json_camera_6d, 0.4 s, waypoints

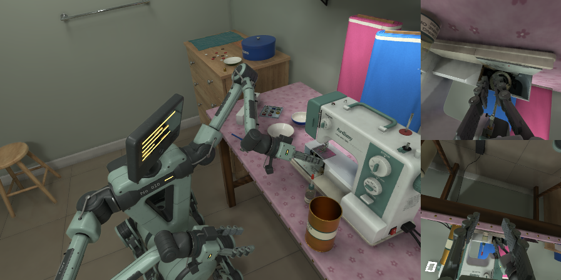R 96 298 773, 84 14 53, -39 -52 76, 55. L 357 70 875, 93 28 22, -17 -17 97, 12. Camera 1445, -14 -79 -60
{"right": {"position": [0.096, 0.298, 0.773], "rotation": [-0.382, 0.844, 0.376, -0.390, -0.516, 0.762], "gripper": 0.055}, "left": {"position": [0.357, 0.070, 0.875], "rotation": [-0.311, 0.945, 0.105, -0.175, -0.165, 0.971], "gripper": 0.012}}

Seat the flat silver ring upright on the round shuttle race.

{"right": {"position": [0.096, 0.298, 0.773], "rotation": [-0.382, 0.844, 0.376, -0.390, -0.516, 0.763], "gripper": 0.055}, "left": {"position": [0.351, 0.073, 0.875], "rotation": [-0.311, 0.944, 0.106, -0.177, -0.167, 0.970], "gripper": 0.012}}
